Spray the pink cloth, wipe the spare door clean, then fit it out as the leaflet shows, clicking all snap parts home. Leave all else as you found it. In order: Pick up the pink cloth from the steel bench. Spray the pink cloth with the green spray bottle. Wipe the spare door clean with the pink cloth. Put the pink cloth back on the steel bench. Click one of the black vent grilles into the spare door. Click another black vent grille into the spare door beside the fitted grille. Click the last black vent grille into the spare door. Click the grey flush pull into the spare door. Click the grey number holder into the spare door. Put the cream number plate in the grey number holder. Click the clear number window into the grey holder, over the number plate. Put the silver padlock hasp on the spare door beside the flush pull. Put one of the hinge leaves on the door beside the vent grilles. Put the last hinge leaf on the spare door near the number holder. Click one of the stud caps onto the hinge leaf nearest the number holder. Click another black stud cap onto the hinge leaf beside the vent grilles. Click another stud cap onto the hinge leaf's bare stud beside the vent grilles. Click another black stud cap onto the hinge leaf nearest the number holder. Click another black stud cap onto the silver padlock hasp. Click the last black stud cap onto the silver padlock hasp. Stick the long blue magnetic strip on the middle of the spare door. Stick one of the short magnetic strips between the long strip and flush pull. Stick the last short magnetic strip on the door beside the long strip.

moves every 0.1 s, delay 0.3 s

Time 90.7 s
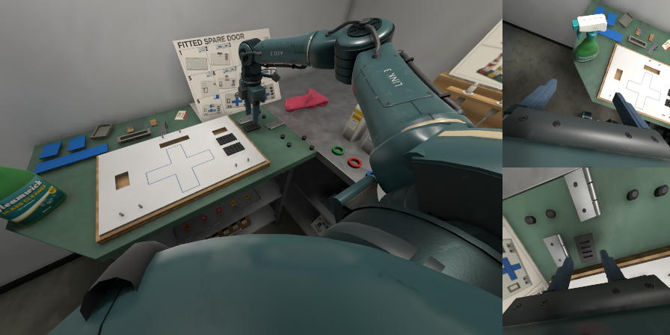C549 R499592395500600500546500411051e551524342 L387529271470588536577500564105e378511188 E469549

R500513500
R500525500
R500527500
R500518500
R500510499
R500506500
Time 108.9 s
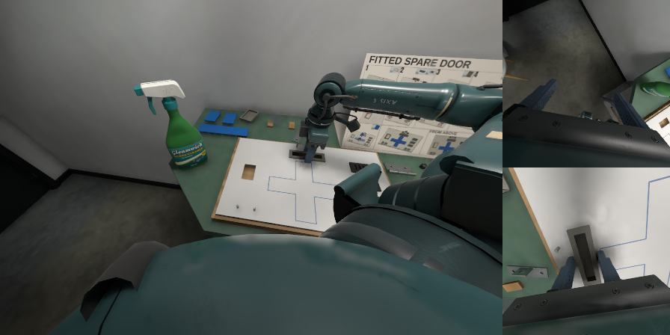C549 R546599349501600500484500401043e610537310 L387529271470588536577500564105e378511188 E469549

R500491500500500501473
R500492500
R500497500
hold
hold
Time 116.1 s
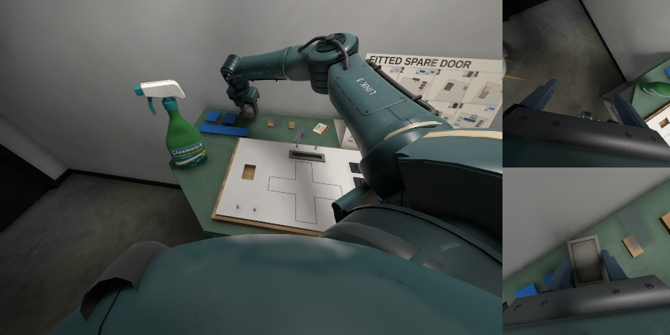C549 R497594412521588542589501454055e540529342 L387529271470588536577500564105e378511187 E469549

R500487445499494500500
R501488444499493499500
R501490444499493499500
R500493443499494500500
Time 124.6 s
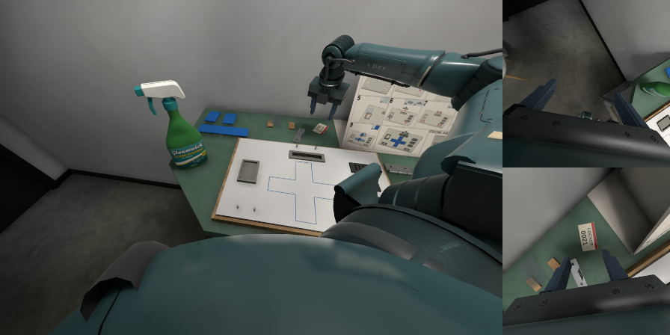C549 R566588392515597520580500440058e602530320 L387529271470588536577500564105e378511187 E469549

hold
hold
hold
hold
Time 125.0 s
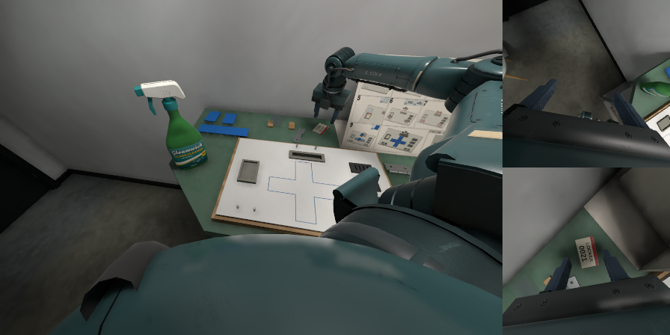C549 R571594396516597520578500437058e601531321 L387529271470588536577500564105e378511187 E469549

R502513503
R505524505
R504525503
R501518501
R500512500
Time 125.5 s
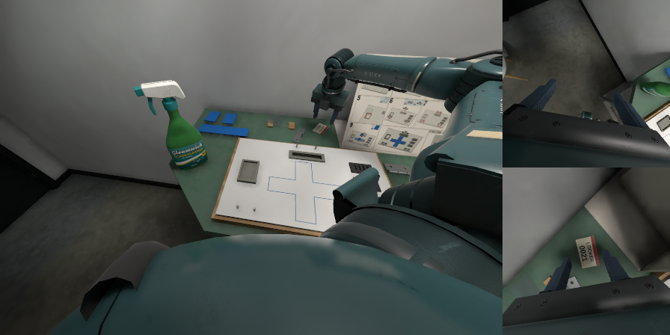C549 R571596396516597520578500437058e600532321 L387529271470588536577500564105e378511188 E469549

R500508500
R500504500
hold
hold
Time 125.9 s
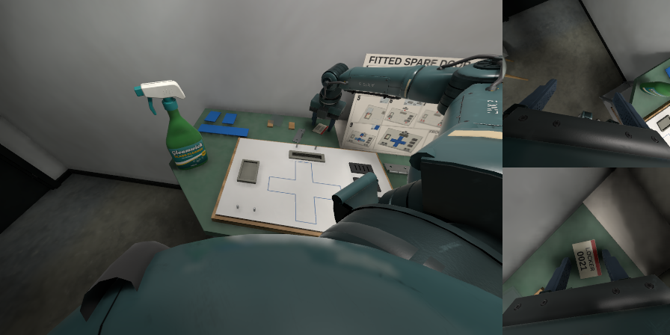C549 R572605397516597520578500437058e599533323 L387529271470588536577500564105e378511187 E469549

R500502500500501500470
hold
hold
hold
hold
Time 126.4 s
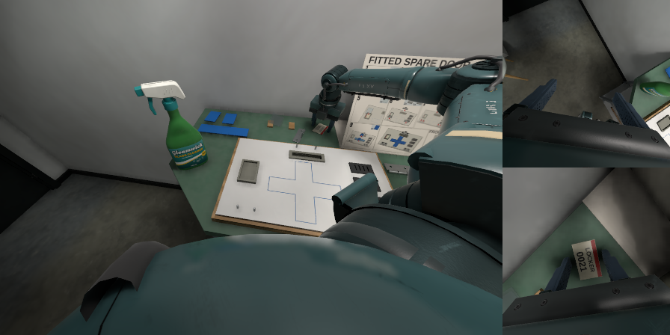C549 R572605397516597521578501437053e599533323 L387529271470588536577500564105e378511188 E469549

hold
hold
hold
R501493499
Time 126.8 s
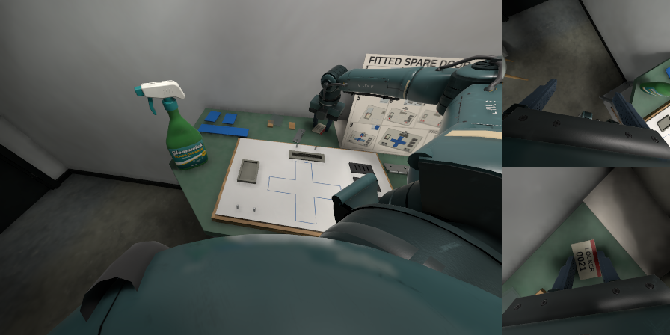C549 R572605397516597521578501437041e599533323 L387529271470588536577500564105e378511188 E469549

R501484499499501499500
R497476497500508500500
R493475493500515500500
R488478488500519500500
R485482485500520499500
R483485483500520499500
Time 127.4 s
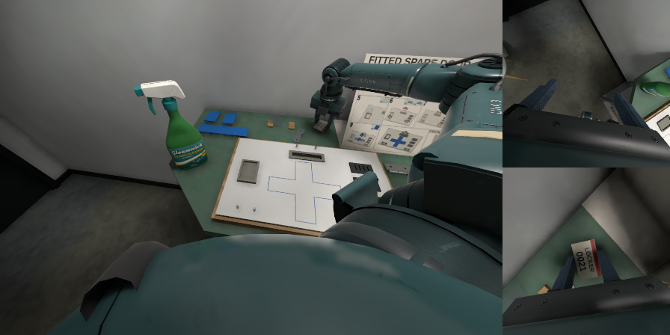C549 R572598396518597519572500431041e600532322 L387529271470588536577500564105e378511187 E469549

R482487482500520500500e495493504
R481489482500519500500e495491503
R480490481500519500500
R480491481500520500500
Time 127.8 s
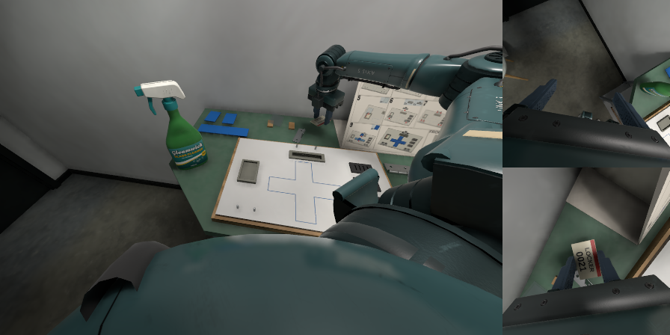C549 R565591390523596513550500413041e598530323 L387529271470588536577501564105e378511187 E469549

R480492480500520500500
R480493480500520500500
R480494480499520500500
R480495480499519500500
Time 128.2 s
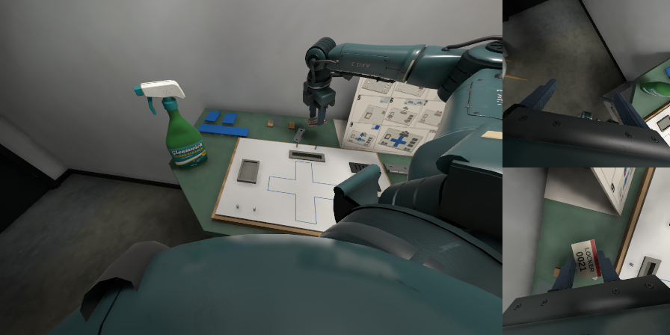C549 R557586381525597506523501403041e596527325 L387529271470588536577500564105e378511188 E469549

R479495480500519500500
R479495480500520500500
R479495480500520500500
R479496479500520500500
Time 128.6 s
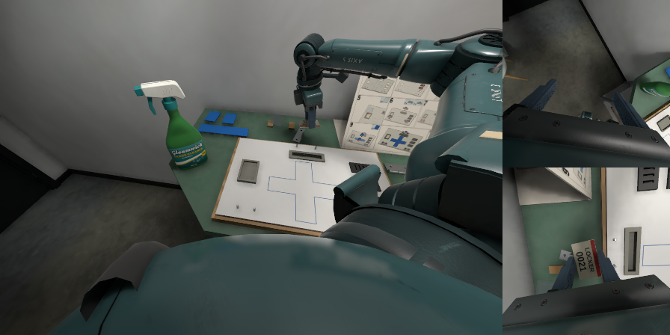C549 R549584373526597498494500400041e592525327 L387529271470588536577501564105e378511187 E469549

R478496480500520500500e492493504
R478496480500520500500
R479496480500519500500
R479497480500519500500
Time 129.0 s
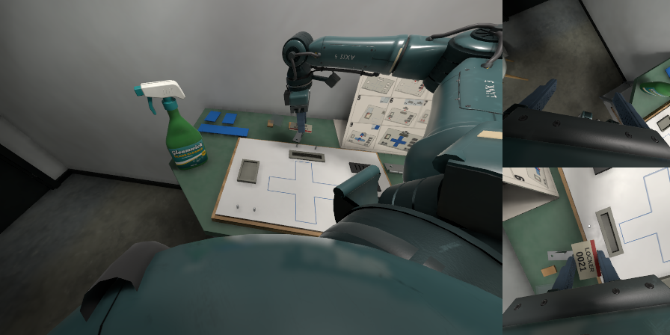C549 R541582365525597492469500405041e590524329 L387529271470588536577501564105e378511187 E469549

R478498480500520500500
R478498480500520500500
R478498480500520500500
R478499480500520500500
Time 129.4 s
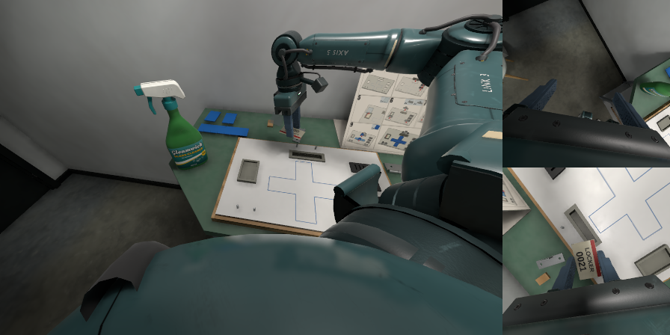C549 R532581356522597486443500418041e587522330 L387529271470588536577500564105e378511188 E469549

R478499480500520500500
R478499480500519501500e492495503
R478500480500519501500e491494503
R478501480500520500500e492495503
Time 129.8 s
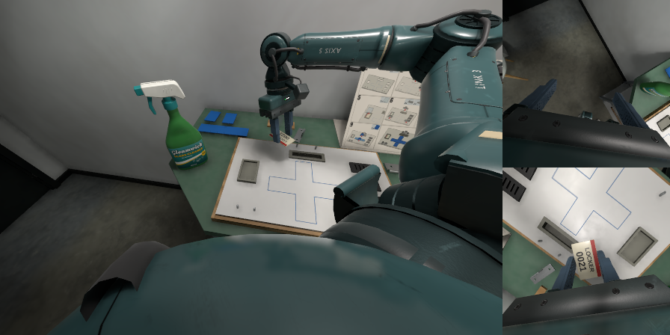C549 R522580347517596480422501438040e583521332 L387529271470588536577501564105e378511188 E469549

R478502481500520500500e492496503
R478502481500520500500
R478502481500519500500
R478504481500519500500
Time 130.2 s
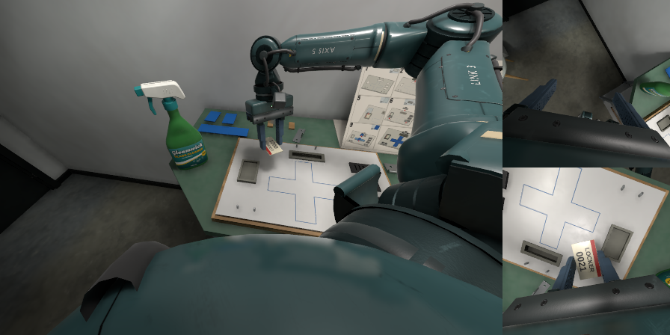C549 R513580339510597476407500463040e580519333 L387529271470588536577500564105e378511187 E469549

R478507481500520500500
R481511483500520500500
R484514486500518500500
R490515492500512501500
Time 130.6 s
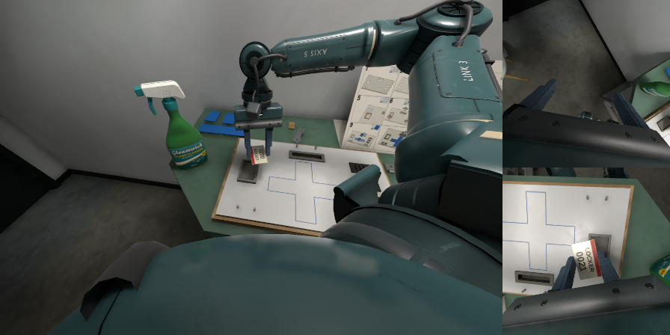C549 R502582330502597474400500494040e574518335 L387529271470588536577500564105e378511187 E469549

R497514498
R500509500
hold
hold
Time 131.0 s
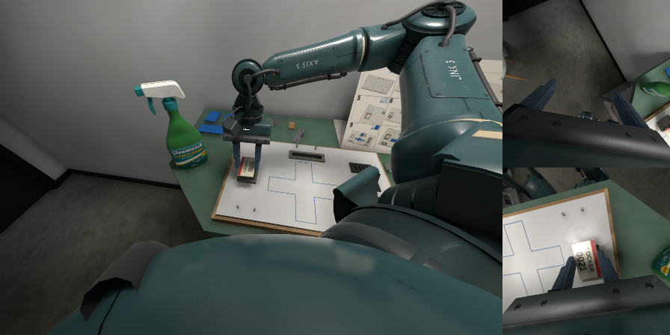C549 R497587325496597474401500515040e572519336 L387529271470588536577500564105e378511187 E469549

hold
hold
R501502507
R502505513
R502510513
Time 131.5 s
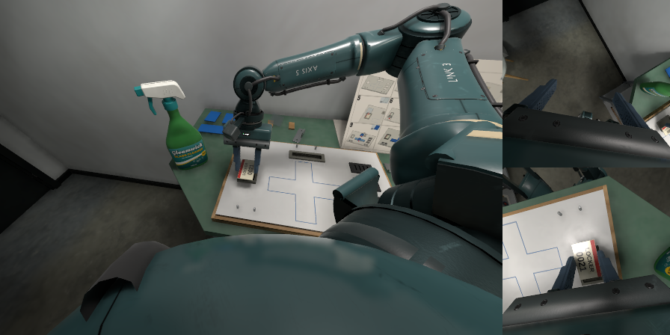C549 R497589325496597474401500516040e572520336 L387529271470588536577500564105e378511187 E469549

R502512510501500500500
R501511506
R501510502
R500508500
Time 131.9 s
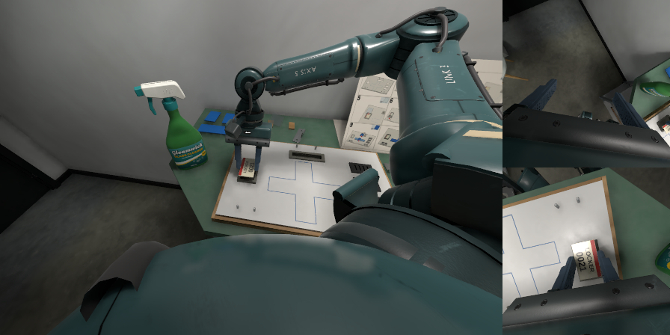C549 R497591329496596474401500516040e572521337 L387529271470588536577500564105e378511187 E469549

R500506500e497497500
R500503500e498497500
hold
hold
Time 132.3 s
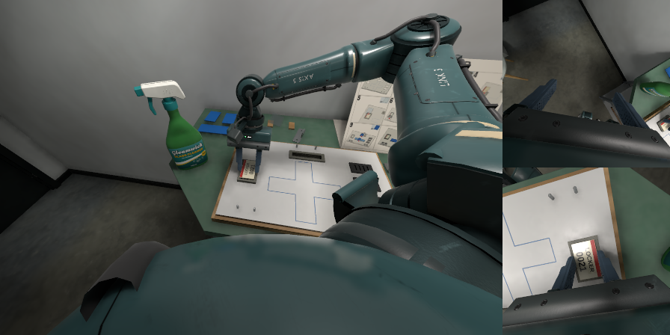C549 R497596330496597475401500516040e572522337 L387529271470588536577500564105e378511187 E469549

hold
R500501500500500500511
hold
hold
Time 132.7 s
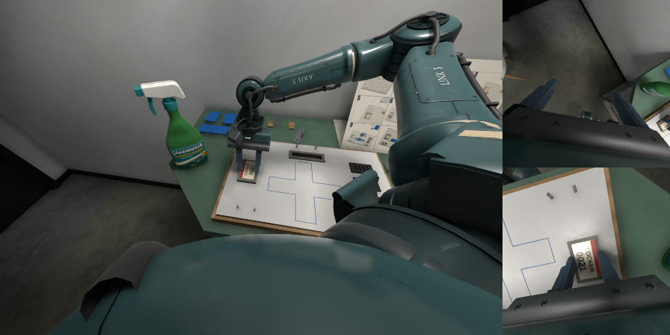C549 R497596330495597475401499516040e572522337 L387529271470588536577500564105e378511187 E469549

hold
R501499499
R501487500
R500475500
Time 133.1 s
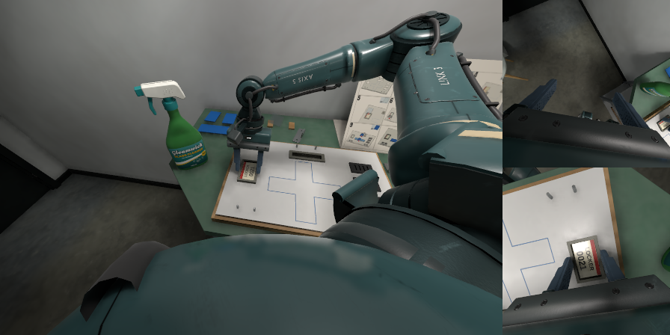C549 R497596330495597475401499516051e572522337 L387529271470588536577500564105e378511187 E469549

R499479500
hold
hold
hold
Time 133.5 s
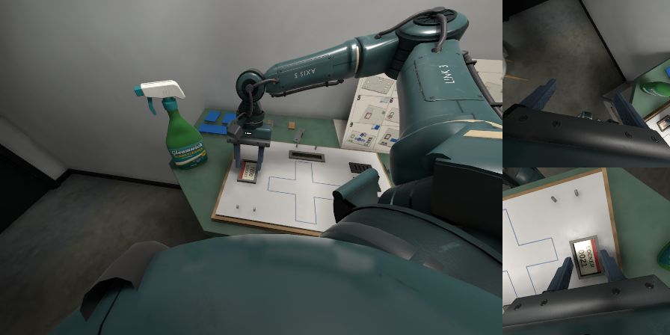C549 R497591330495597475401499516051e573520336 L387529271470588536577500564105e378511187 E469549

hold
R507489518506501499520
R514479538511502498500
R518479549514502497500
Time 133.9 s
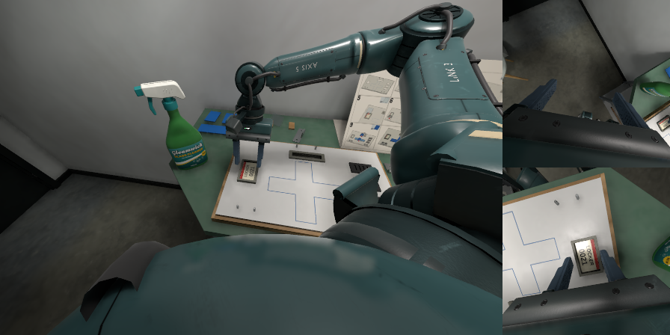C549 R497589330495597475401499516051e573519336 L387529271470588536577500564105e378511187 E469549

R520488553514502497500
R521494556514503497500e506496496
R521498556514503496500
R521499556515502496500
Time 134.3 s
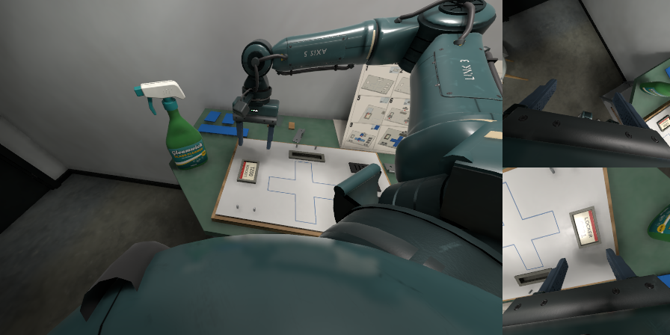C549 R503582346498600491402499518071e576517334 L387529271470588536577500564105e378511188 E469549

R521501556515502496500
R521504555515503497500
R521506555515503497500
R521508555514502496500e495503503
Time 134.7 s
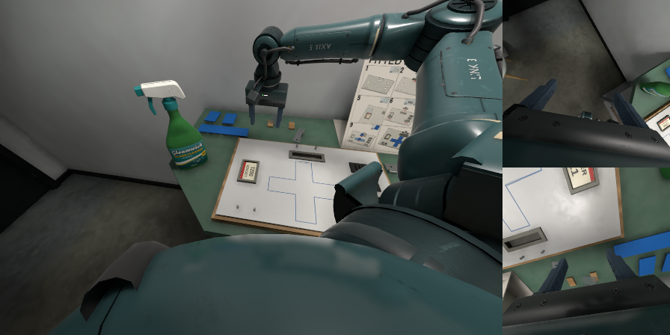C549 R512580370503599511402500522071e578517333 L387529271470588536577500564105e378511187 E469549

R521511554514502496500
R519518550515502496500e494514506
R516524543514502496500e493518507
R509523526509501497500
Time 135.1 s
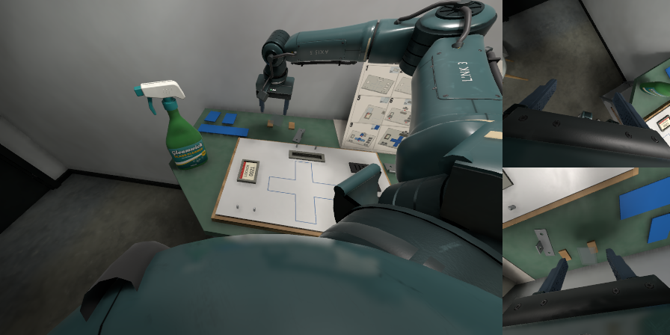C549 R522584396509594533404500526071e577519335 L387529271470588536577500564105e378511187 E469549

R502517509
R499509500
hold
R500501500
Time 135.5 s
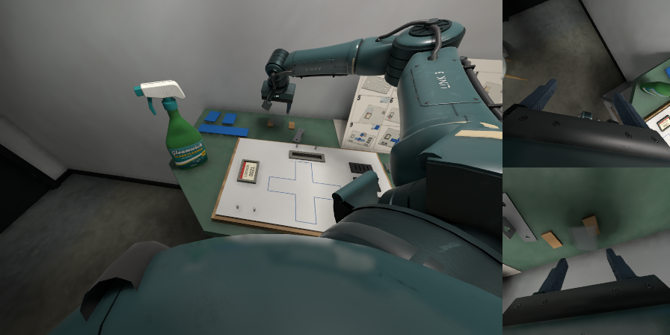C549 R526592408514589544404501529071e574524337 L387529271470588536577500564105e378511187 E469549

hold
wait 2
R502504504502501506495
R503508508504501511500
R503512508504501514500
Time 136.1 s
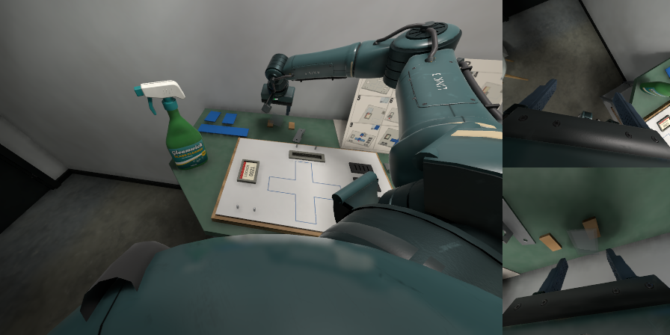C549 R526593408514588545404500528071e575525337 L387529271470588536577500564105e378511187 E469549

R501514506504501513500
R500515503503500508500
R500516501
R500514500
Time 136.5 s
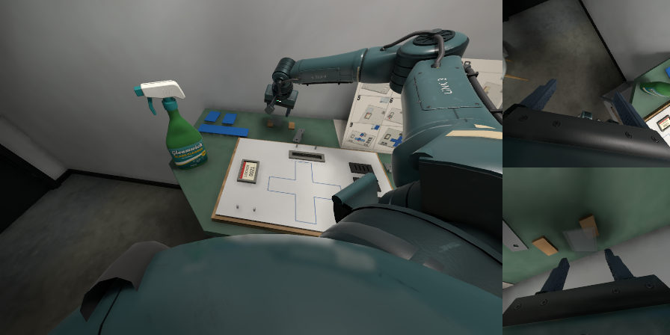C549 R527596410503588548405487529066e579527335 L387529271470588536577500564105e378511187 E469549

R500510500
R500505500
R500505500500500500475
hold
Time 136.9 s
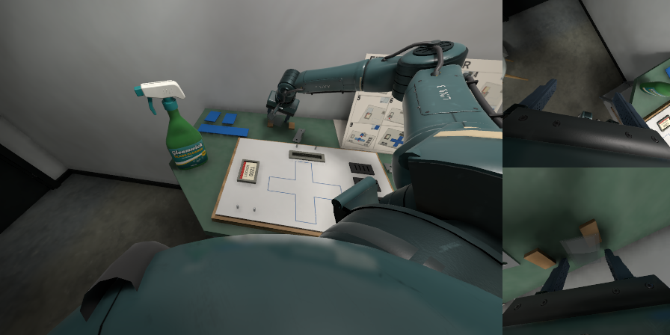C549 R527603411496586550407479529066e581531335 L387529271470588536577500564105e378511187 E469549

hold
hold
hold
hold
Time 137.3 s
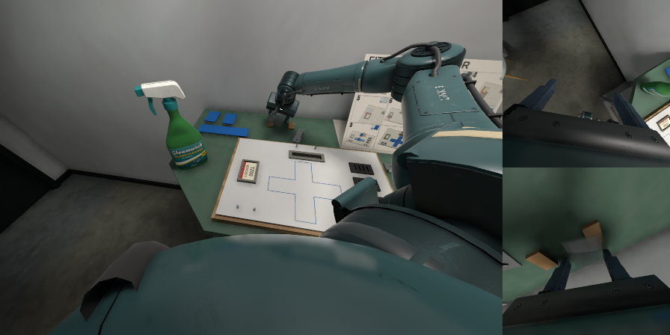C549 R528603411498586551406480529055e581531335 L387529271470588536577500564105e378511188 E469549

hold
hold
R499495500
R498486498
R494474485499499499500
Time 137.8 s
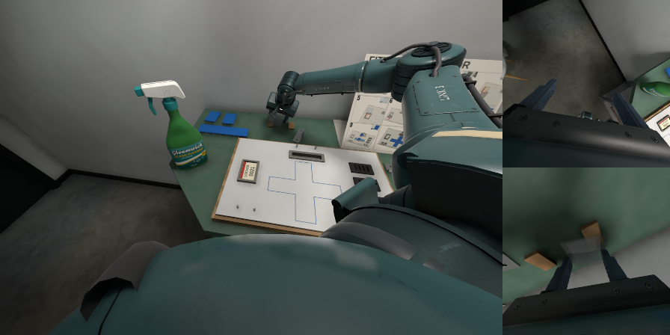C549 R528603411497586551407479529055e581531335 L387529271470588536577500564105e378511188 E469549

R488468469499498497500e510486493
R484470457499498495500e509485493
R482478452499498495500e505487495
R481483450499498495500
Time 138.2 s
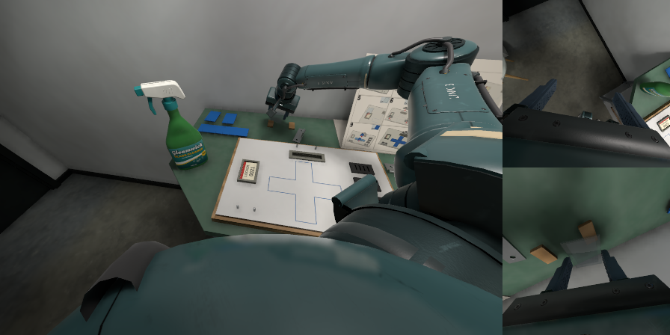C549 R526595407497586550406480528055e583529333 L387529271470588536577501564105e378511187 E469549

R481485449499498495500
R481487449499497495500
R480488448500497495500
R480490448500498496500
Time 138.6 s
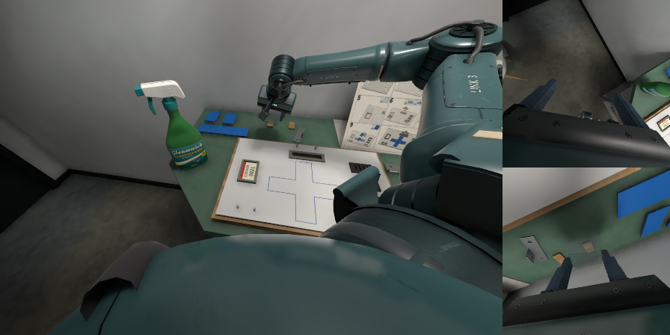C549 R518586387501587550404487525055e586524331 L387529271470588536577501564105e378511188 E469549

R480491448499498496500e479485507
R480493447499497495500e473482508
R480494447499497495500e468483509
R480497447499498495500e462485510
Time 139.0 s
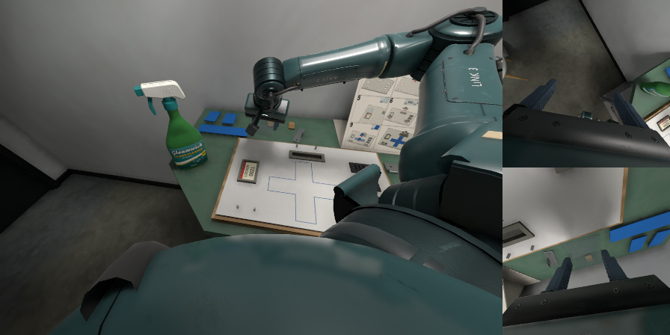C549 R509581362505587550402494521055e580519333 L387529271470588536577501564105e378511187 E469549

R480500448499498495500e454485509
R481509450500497495500e449490509
R484516456500497496500e449497507
R490518473
